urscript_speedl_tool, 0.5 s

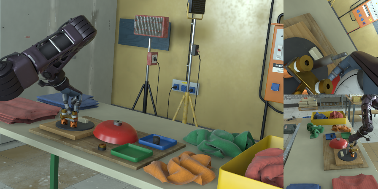R -250 399 1504, 21 96 -15, 59 0 81, 15, tips 13 20 104, 12 59 105, 5 38 53, -9 36 47, -18 35 43. Base. Camera 505, 2 20 98, 100 -7 0

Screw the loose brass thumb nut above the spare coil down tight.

speedl(in_tool([-0.002, -0.003, 0.001, -0.52, -0.01, -1.96]), a=5)
rq_move(199)
set_thumb([0.001, -0.003, 0.000])
set_index([0.000, 0.002, 0.000])
set_middle([0.000, -0.002, 0.016])
set_ring([0.000, -0.002, 0.014])
set_little([0.000, -0.002, 0.010])
set_base([0.000, 0.000, 0.000])
